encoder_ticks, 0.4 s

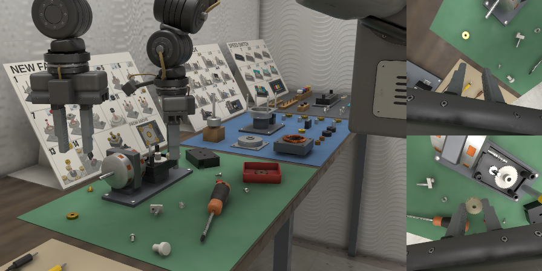R joints 107 -11 -119 86 -59 19 -30, 488 46 90, 0 0 -100, 62 -79 0, 28. L joints 112 30 -118 98 -71 17 88, 549 256 151, 0 0 -100, -92 -39 0, 30. Torso joints 748. Base. Camera 57 739 345, 45 -86 -26, -89 -46 -1
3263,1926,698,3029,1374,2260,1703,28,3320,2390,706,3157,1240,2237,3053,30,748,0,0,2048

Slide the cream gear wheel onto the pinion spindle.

3314,1903,621,2897,1418,2389,1099,0,3321,2389,706,3157,1239,2238,3053,30,747,0,0,2048
